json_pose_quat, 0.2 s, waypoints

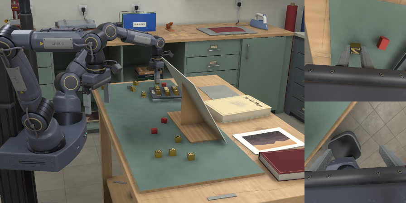R 341 -349 1094, -1 0 -100, -35 -94 0, 110. L 479 566 895, 0 0 -100, 39 -92 0, 23. Base. Camera 636 -1588 1587, -8 93 -36, 100 9 0
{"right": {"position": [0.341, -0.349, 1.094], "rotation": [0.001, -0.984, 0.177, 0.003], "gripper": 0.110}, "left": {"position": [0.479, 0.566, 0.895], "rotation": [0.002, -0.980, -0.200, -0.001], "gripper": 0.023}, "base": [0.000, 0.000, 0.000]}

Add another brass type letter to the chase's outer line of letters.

{"right": {"rotation": [0.002, -0.984, 0.177, 0.003]}, "left": {"position": [0.480, 0.565, 0.910], "gripper": 0.000}}
